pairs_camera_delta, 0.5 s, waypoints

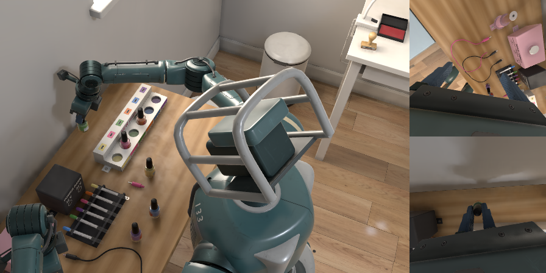R -381 -61 1471, -33 53 78, 24 -75 61, 18. L -325 283 1022, -4 62 78, -42 -72 55, 110. Base. Camera 1234, 5 -62 -78

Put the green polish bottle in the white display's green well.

R: position x=+25 y=-17 z=-18 rotation rx=+1.9 ry=-25.9 rz=-32.5 grip=-18 | L: position x=+0 y=+0 z=+0 | base forward=+0 left=+0 turn_left=+0.0
